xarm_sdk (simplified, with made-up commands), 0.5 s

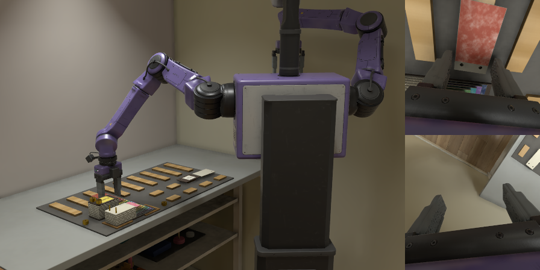R 484 -75 461, 0 0 -100, 0 100 0, 94. L 265 619 33, 0 0 -100, 75 -66 0, 64. Base. Camera -1448 280 678, 97 -1 -24, -1 -100 -1
right.set_servo_cartesian([483.5, -75.4, 461.3, 180.0, 0.0, 179.9])
right.set_gripper_position(850)
left.set_servo_cartesian([265.4, 618.6, 32.7, -179.9, -0.1, 48.7])
left.set_gripper_position(579)
base.move(0.0, 0.0, 0.0)

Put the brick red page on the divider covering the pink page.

right.set_servo_cartesian([483.5, -75.6, 461.3, 180.0, 0.0, 179.9])
left.set_servo_cartesian([265.3, 618.7, 25.9, -179.8, -0.1, 48.7])
